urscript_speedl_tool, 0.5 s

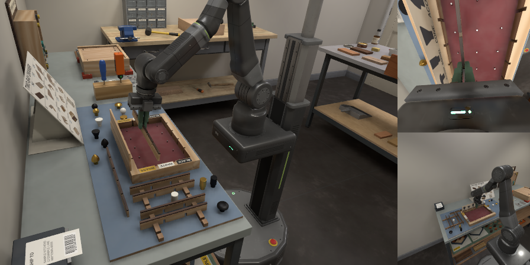R -175 542 925, -12 99 -6, 90 13 42, 5. Base. Camera 660, 3 52 85, 100 -6 0

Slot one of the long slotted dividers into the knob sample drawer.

speedl(in_tool([0.009, 0.015, 0.069, 0.00, 0.00, 0.00]), a=5)
rq_move(255)
set_base([0.000, 0.000, 0.000])
